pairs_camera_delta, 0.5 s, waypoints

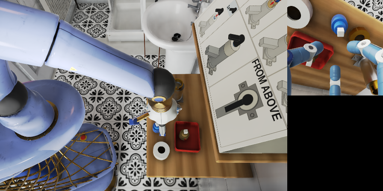R 69 82 625, 14 42 90, 7 -91 41, 42, tips 0 -29 147, 25 14 147, -25 15 147. Camera 1486, -3 -50 -86

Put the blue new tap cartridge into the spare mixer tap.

position x=-17 y=+3 z=+19 rotation rx=+0.9 ry=-12.0 rz=-1.7 index index_x=+0 index_y=+0 index_z=+0 middle middle_x=-1 middle_y=+0 middle_z=+0
